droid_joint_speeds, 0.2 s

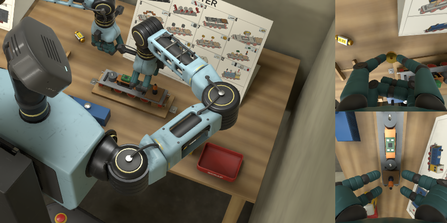R joints 92 25 -96 98 91 -85 62, 452 -49 104, 0 0 -100, 98 17 0, 36, tips 19 -26 110, 19 26 111, -19 26 110, -19 -26 110. L joints 102 32 -112 94 -81 74 -32, 496 127 85, 0 0 -100, -1 -100 0, 18, tips 18 18 132, 19 -17 133, -19 19 81, -19 -12 105. Torso joints 676. Base. Camera -388 -540 1459, 48 24 -84, 52 -85 6

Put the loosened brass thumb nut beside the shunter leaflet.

[0.00, 0.00, 0.00, 0.00, 0.00, 0.00, 0.00, 0.68, 0.000, 0.000, 0.000, 0.000, 0.000, 0.000, 0.000, 0.000, 0.000, 0.000, 0.000, 0.000, -0.19, 0.07, 0.06, -0.24, -0.08, -0.01, -2.12, 0.96, 0.000, 0.000, 0.000, 0.000, 0.000, 0.000, 0.000, 0.000, 0.000, 0.000, 0.000, 0.000, 0.000, 0.000, 0.000, 0.00]
